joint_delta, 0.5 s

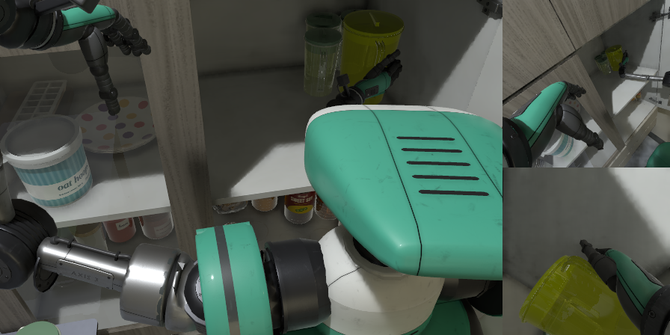R joints 55 7 -31 47 102 75 2, 715 -321 1308, 90 -34 28, -39 -91 13, 0, tips 65 96 80, 23 65 96, 5 67 101, -12 63 96, -30 57 83. L joints 109 70 -25 101 114 -115 32, 239 304 1587, 13 -30 -95, -90 36 -24, 96, tips 15 12 123, 21 -106 124, 4 -106 125, -13 -107 122, -28 -104 102. Torso joints 437. Camera -316 228 1884, 74 -13 -66, -18 -98 -1

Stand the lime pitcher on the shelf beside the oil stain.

R539473497423494492526500t500499500i500496495m500496495r500496495l500497496 L500499500500500500500500
